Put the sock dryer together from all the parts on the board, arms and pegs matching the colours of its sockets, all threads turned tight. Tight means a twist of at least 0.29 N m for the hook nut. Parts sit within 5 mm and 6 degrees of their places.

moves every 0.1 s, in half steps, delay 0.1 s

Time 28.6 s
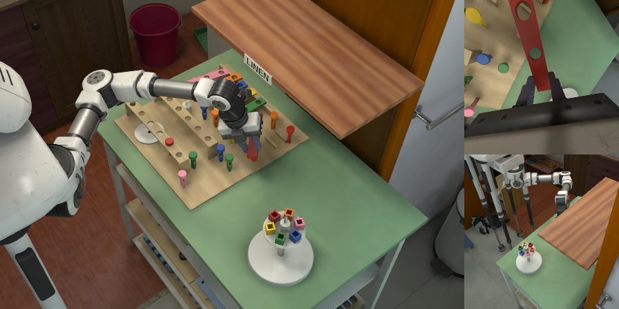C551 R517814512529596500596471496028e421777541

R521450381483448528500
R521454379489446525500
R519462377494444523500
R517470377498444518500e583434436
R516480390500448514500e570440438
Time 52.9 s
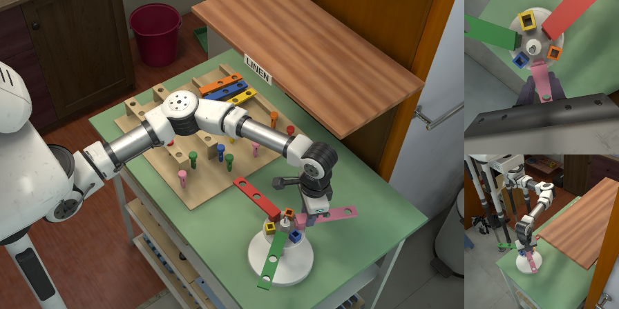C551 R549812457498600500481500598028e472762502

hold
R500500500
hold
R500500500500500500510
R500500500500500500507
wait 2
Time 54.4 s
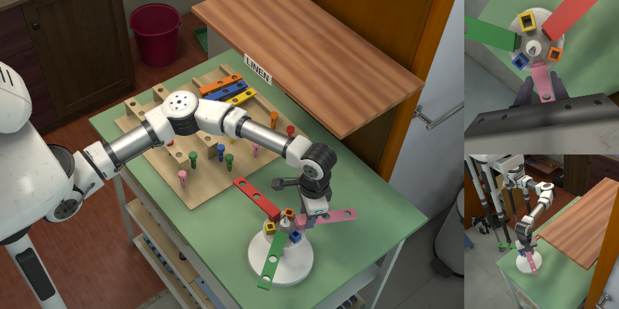C551 R547811457498600500481499598035e471760503

R454436519503498494500
R443446545503496494500
R437472567504492496500
R438504593502490498500
R439528607500488498500e420516579
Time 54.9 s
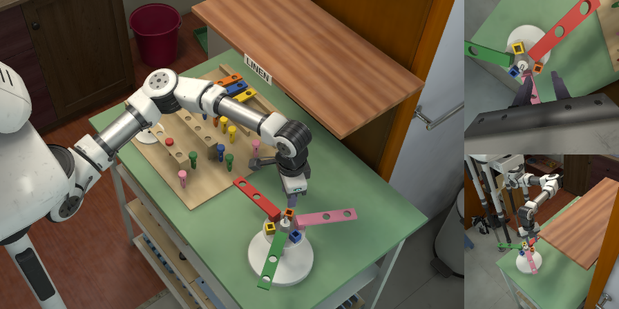C551 R534801470504600503476498597038e456754517

R444544615498488498500e414534580
R449548616493490495500
R453546618491494487500
R453544620486494481500
R455540620481496474500
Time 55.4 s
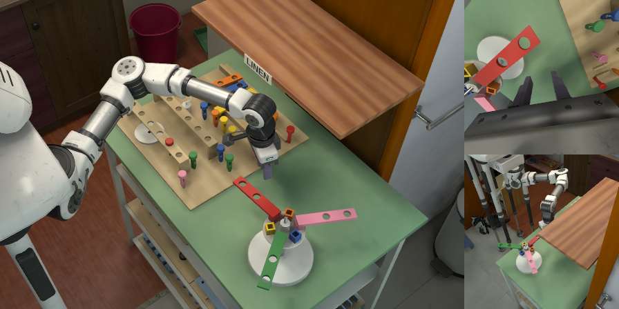C551 R520812499513599497469507595038e430764536

R457536621478498468500
R461530621476500464500
R463528621476500464500
R463528623479498472500
R464530627484496484500
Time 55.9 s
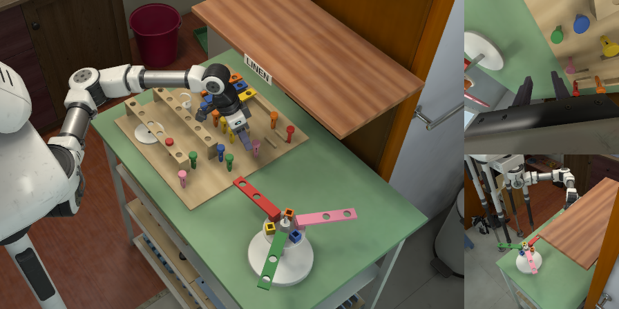C551 R510820530540589478473535590038e398785544

R466530627492492499500
R466532627497488512500
R465530623505484526500
R467530620512480535500
R471532616517478542500
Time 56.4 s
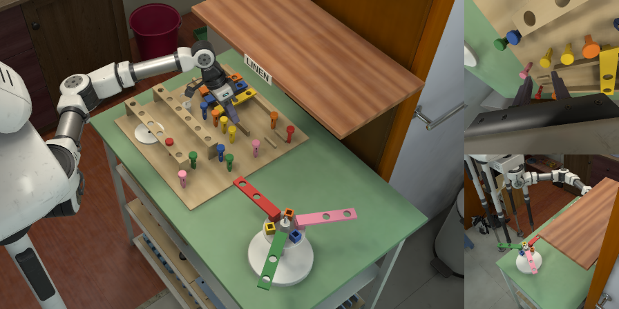C551 R501828562531593481459532586038e398785544

R472534612519478546500
R475536601521480544500
R477536587520482536500
R484532558515488525500
R493528531509492513500
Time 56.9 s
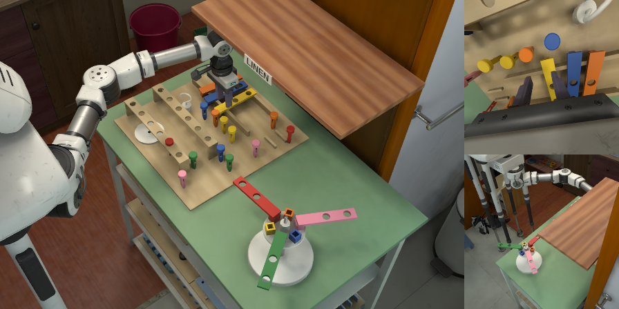C551 R494838585501600497441503580038e415778543

R499516510
hold
hold
hold
hold
R500508500
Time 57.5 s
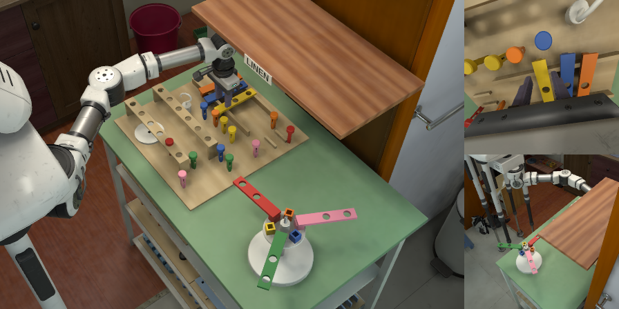C551 R494840586499600499439500580038e416778542

R500516500
R500528500
R500530500
R500526500
R500518500
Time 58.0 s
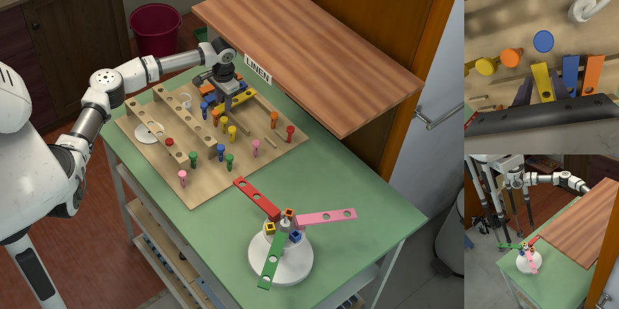C551 R494846586499600499439500580038e416781542

R500510500
hold
hold
R500500500500500500462
hold
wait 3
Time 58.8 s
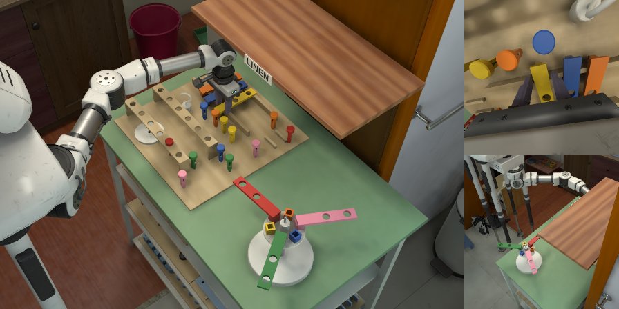C551 R494847586499600499439500580029e416782542

hold
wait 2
R498490502497500494500
R498476504494500487500
R495454507491502475500
R492436505490504463500
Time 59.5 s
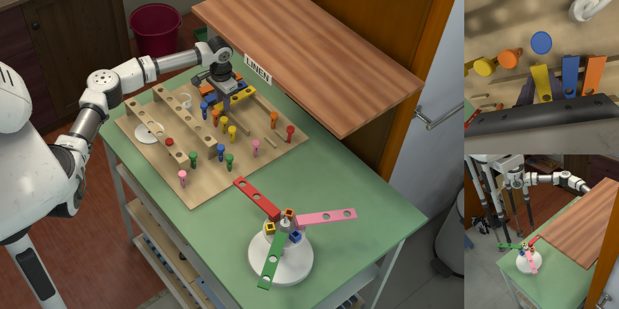C551 R494843587508600495440508580028e411781543

R491426493491512457500e412512508
R493424475495522454500
R500430450508538459500
R504440425520550464500
R507454401535562474500
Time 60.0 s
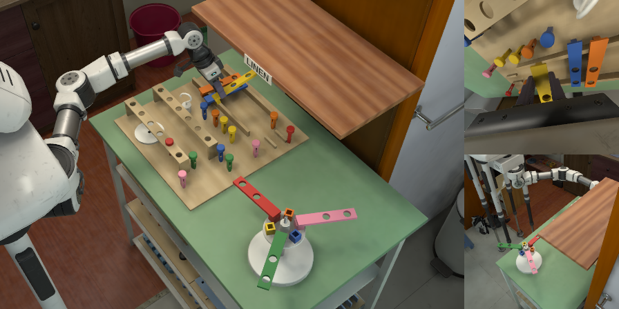C551 R493825578541591491468524592028e389785544

R510466388544568481500
R515476380549574491500
R517478377550574496500
R519478377549574503500
R519476379545576507500
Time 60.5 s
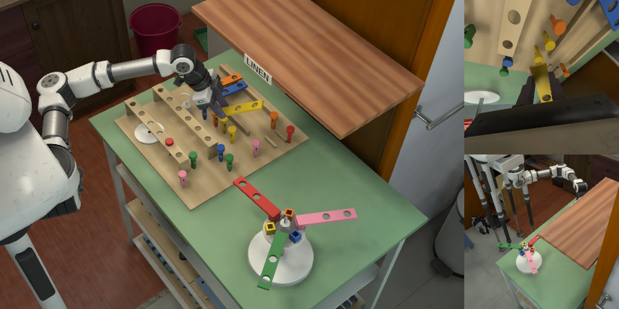C551 R497817549547588500531484594028e381783543

R523474383540578514500
R525472384536578516500
R528470388530578519500
R528470390527578521500
R528468392523578524500
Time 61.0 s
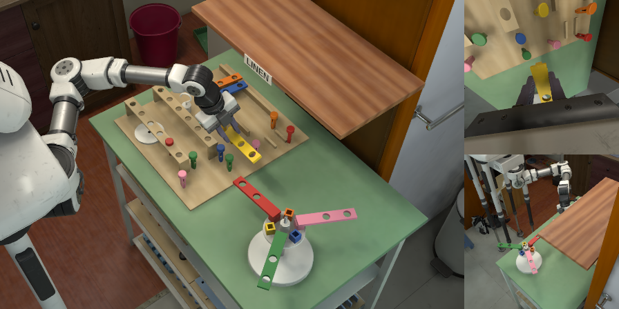C551 R503809520534594500585470544028e398770544

R530470392519580522500e607466486
R530472392516582520500
R530476390514584519500
R528476388514584517500
R528480386512586515500
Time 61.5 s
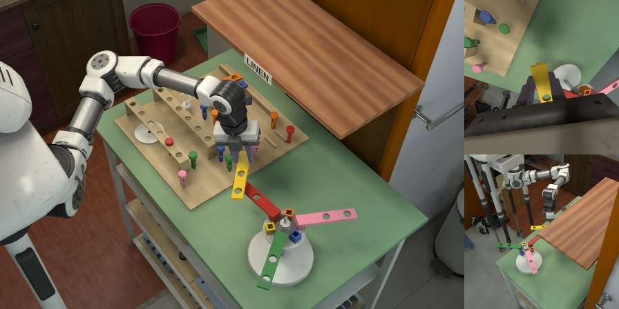C551 R511802492515599496595485471028e425761538

R528484386511586511500
R528488386509588509500
R527492384509588509500
R526498386509586509500
R523510401507574507500
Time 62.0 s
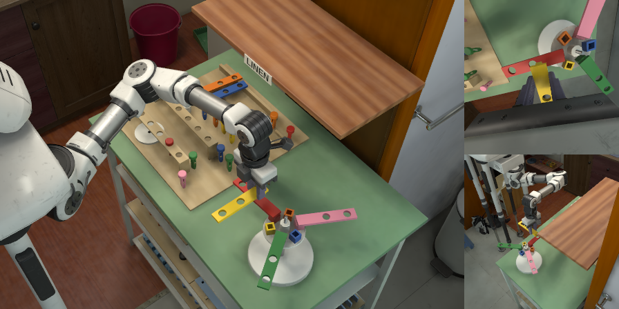C551 R518800463503600498548497412028e451758524

R519520421503560508500
R513528452500538504500
R506528477500518502500
R502518496
hold
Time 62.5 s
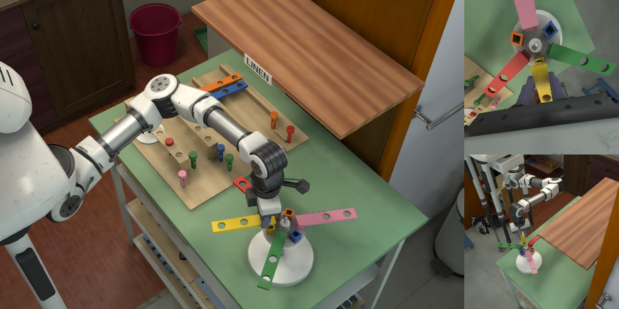C551 R521805452498600500519500402028e460761516

R500500500500500500500
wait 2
R500504500
R500508500
R500508500
R500508500
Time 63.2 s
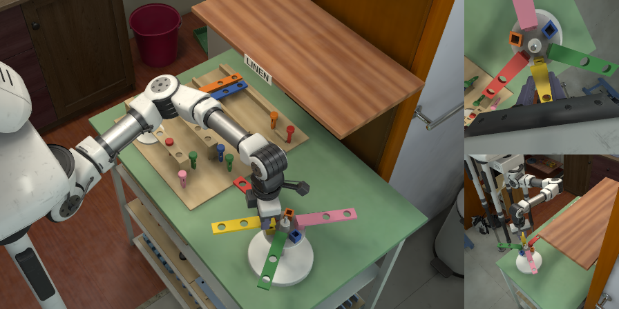C551 R521807452498600500519500402028e460762516

R500508500
R500510500
R500516500
R500522500
R500522500
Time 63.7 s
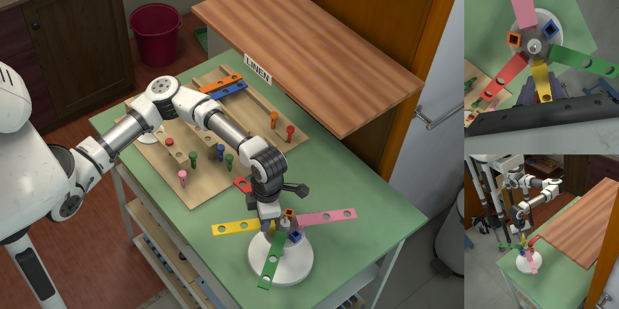C551 R521810451499600500519500402028e460764517

R500516500
hold
R500502502
hold
hold
R500500500500500500510
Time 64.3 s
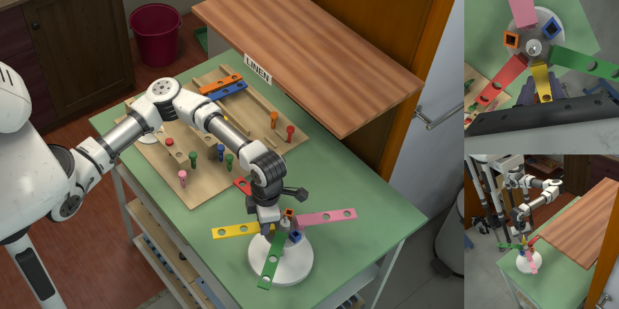C551 R521812452498600500519500402028e460765517

R500500500500500500507
hold
hold
hold
hold
